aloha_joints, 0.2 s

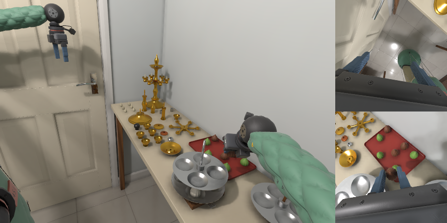R joints 123 71 -117 116 -81 49 3, 752 -343 130, 49 42 -77, 65 -76 0, 31. L joints 13 116 11 111 124 -102 24, 512 558 358, 0 0 -100, 0 -100 0, 110. Torso joints 494. Base. Camera 161 -530 521, 69 60 -40, 68 -73 6
[0.233, 2.032, 0.191, 1.929, 2.160, -1.783, 0.415, 1.00, 2.144, 1.240, -2.041, 2.032, -1.414, 0.859, 0.046, 0.28, 0.494, 0.000, 0.000, 0.000]

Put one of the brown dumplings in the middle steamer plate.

[0.229, 2.034, 0.192, 1.928, 2.160, -1.782, 0.414, 1.00, 2.170, 1.316, -2.026, 2.087, -1.270, 0.920, -0.185, 0.27, 0.493, 0.000, 0.000, 0.000]
